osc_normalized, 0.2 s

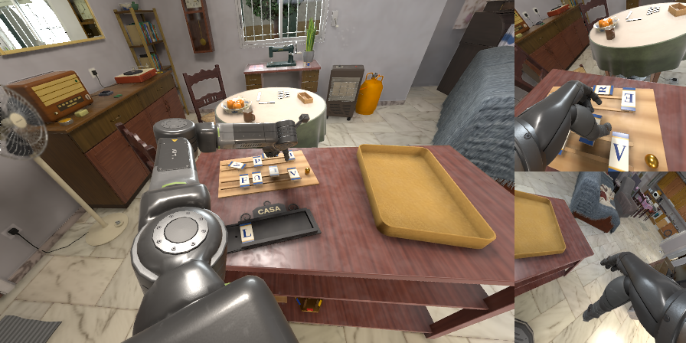R 462 -100 1186, 0 0 -100, 100 0 0, 96, tips 15 -12 123, 21 106 124, 4 106 125, -13 107 122, -28 104 102. L 441 617 877, 35 7 -93, 15 -99 -2, 27, tips 15 -17 124, 15 -76 125, 6 -43 75, -10 -40 67, -21 -39 60. Base. Head 62 38. Camera 76 79 1340, 32 70 -64, 88 -47 -8

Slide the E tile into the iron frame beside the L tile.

[0.003, 0.000, -0.001, 0.000, 0.000, 0.000, -1.00, 0.000, 0.000, 0.000, 0.000, 0.000, 0.000, 0.000, 0.000, 0.000, 0.000, 0.000, 0.000, 0.000, 0.000, 0.000, 0.131, 0.084, -0.001, 0.018, -0.068, 0.402, 0.43, 0.000, 0.000, 0.000, 0.000, 0.000, 0.000, 0.000, 0.000, 0.000, 0.000, 0.000, 0.000, 0.000, 0.000, 0.000, 0.000, 0.000, 0.000, 0.000, 0.000]
